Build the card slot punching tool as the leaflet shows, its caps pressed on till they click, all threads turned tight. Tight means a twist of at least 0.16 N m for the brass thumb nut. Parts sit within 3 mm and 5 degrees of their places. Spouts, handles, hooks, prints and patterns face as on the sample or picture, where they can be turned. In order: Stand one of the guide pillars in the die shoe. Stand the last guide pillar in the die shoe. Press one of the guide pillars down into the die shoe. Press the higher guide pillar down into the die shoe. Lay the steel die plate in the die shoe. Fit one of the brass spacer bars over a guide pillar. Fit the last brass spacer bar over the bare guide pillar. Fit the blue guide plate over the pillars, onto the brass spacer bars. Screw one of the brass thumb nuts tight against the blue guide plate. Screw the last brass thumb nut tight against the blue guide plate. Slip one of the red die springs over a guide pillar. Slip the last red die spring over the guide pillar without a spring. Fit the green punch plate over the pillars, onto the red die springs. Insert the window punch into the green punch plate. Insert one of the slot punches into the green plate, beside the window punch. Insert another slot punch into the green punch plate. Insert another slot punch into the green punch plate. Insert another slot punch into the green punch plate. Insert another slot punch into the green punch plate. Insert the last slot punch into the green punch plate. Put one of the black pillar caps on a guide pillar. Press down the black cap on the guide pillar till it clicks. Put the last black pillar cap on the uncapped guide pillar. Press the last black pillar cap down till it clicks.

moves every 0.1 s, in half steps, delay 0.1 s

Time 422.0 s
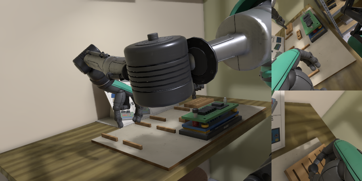C511 R573576585500600504535496594009t515529624i515562625m507545563r490542556l478541551e644504536 L490557436500600500428500431048t515485624i523422625m507422626r490460566l479461559e508512348

R528476401498510499500e536480502
R528476401498510499500e532486501
R528476401498508499500e527492501
R528476401497508498500e523492500
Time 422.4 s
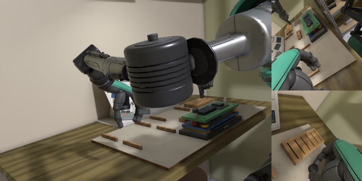C511 R579571564500600505541496591009t515529624i515562625m507545563r490543556l478542551e651501537 L490557436500600500428500431048t515485624i523422625m507422626r490460566l479461559e508512348

R526476402497508498500e516494499
R528476401498510499500e506496499
R528476401498510499500e503498500
R526476402498508499500e497496500
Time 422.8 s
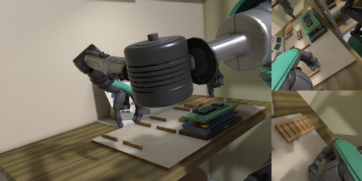C511 R584566546500600504546496589009t515529624i515562625m507545563r490543556l478542551e653500537 L490557436500600500428500431048t515485624i523422625m507422626r490460566l479461559e508512348

R526478407498508499500e483476500
R524480415498508499500e474460498
R517484438498506499500e477458497
R511490458498504499500e478468496
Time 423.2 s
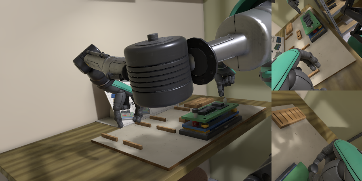C511 R589562527500600504550496586009t515529624i515562625m507545563r490543556l478542551e651496536 L490557436500600500428500431048t515485624i523422625m507422626r490460566l479461559e508512348

R506496479e487482498
hold
hold
R501500498498500499500
